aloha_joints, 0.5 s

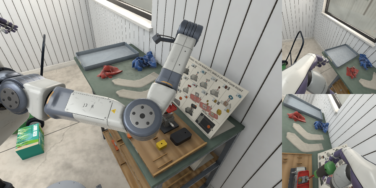R joints -22 83 50 83 93 -82 -21, 446 -619 353, 0 0 -100, 98 18 0, 24, tips 13 27 124, 24 69 126, 6 63 124, -10 40 58, -21 40 52. L joints 47 71 -15 121 80 -73 85, 517 272 438, 25 -72 -64, -91 -41 10, 96, tips 15 12 123, 21 -106 124, 4 -106 125, -13 -107 122, -28 -104 102. Torso joints 789. Camera -219 -630 739, 75 18 -63, 23 -97 0
[0.826, 1.238, -0.262, 2.118, 1.393, -1.273, 1.486, 1.00, 0.015, 0.012, 0.123, 0.021, -0.106, 0.124, 0.004, -0.106, 0.125, -0.013, -0.107, 0.122, -0.028, -0.104, 0.102, -0.384, 1.446, 0.870, 1.452, 1.630, -1.438, -0.373, 0.24, 0.013, 0.027, 0.124, 0.024, 0.069, 0.126, 0.006, 0.063, 0.124, -0.010, 0.040, 0.058, -0.021, 0.040, 0.052, 0.789]

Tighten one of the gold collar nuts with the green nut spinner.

[0.824, 1.238, -0.263, 2.116, 1.392, -1.272, 1.484, 1.00, 0.015, 0.012, 0.123, 0.021, -0.106, 0.124, 0.004, -0.106, 0.125, -0.013, -0.107, 0.122, -0.028, -0.104, 0.102, -0.435, 1.526, 0.801, 1.751, 1.003, -1.646, 1.043, 0.09, 0.017, 0.042, 0.120, 0.022, 0.056, 0.123, 0.006, 0.061, 0.123, -0.011, 0.042, 0.056, -0.021, 0.041, 0.051, 0.789]
